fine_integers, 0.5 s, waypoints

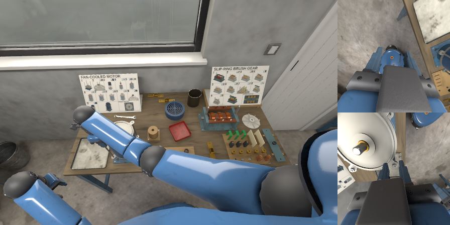R 496 227 277, 1 2 -100, -100 10 -1, 27. L 333 443 224, 13 12 -98, 67 -75 0, 58. Base. Head -13 53. Camera 103 -16 953, 59 -13 -80, -22 -98 0
49612,22655,27732,-20984,23129,109,2733,33251,44262,22368,-28658,-10912,-2474,5752,0,0,0,-2204,9213

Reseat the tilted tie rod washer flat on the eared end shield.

49377,19135,28226,-27827,13925,-64,2733,33257,44241,22381,-28653,-10910,-2475,5752,2,-9,-3,-2180,9203
